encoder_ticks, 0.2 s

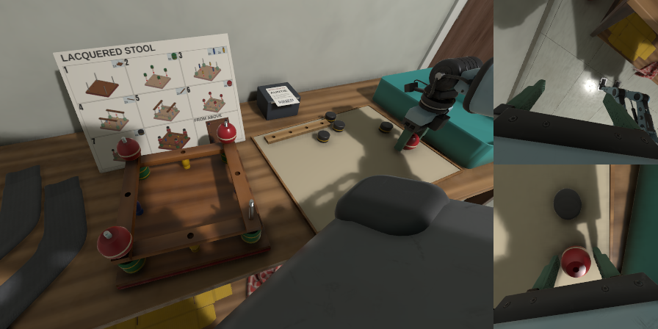R joints 116 103 -98 79 -87 78 -13, 281 -738 26, 0 0 -100, -20 -98 0, 62. L joints -16 72 69 118 89 -115 12, 303 548 156, 0 0 -100, 0 -100 0, 110. Torso joints 367. Base. Head -39 47. Camera 190 -50 468, 53 -43 -73, -63 -78 0
3364,3226,928,2945,1062,2935,1896,62,1866,2866,2831,3391,3056,744,2187,110,367,0,0,2048,1605,2582

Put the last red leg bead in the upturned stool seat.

3363,3225,929,2945,1062,2935,1896,22,1866,2866,2831,3391,3056,744,2187,110,367,0,0,2048,1606,2582
